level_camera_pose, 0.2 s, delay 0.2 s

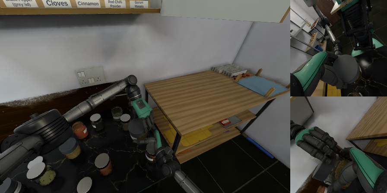R -25 510 355, -91 1 42, 42 -3 91, 96, tips 15 -18 120, 21 112 121, 4 112 122, -13 113 118, -28 108 100. L -20 457 356, 1 100 0, -62 0 79, 73, tips 12 0 126, 22 -93 125, 4 -84 125, -12 -84 122, -27 -86 109. Base. Head 0 36. Camera 1404, 0 62 79, 100 0 0
R494628339409501542542497591096t500500500i500500500m500500500r500500500l500500500 L495614339501600500438500579073t500500500i500500500m500500500r500500500l500500500 B500500500 E500500

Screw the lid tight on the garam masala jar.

Rt500499500i500499500r500499501l499503498 L496614338490599513439484578053t505461499i497535496m499506499
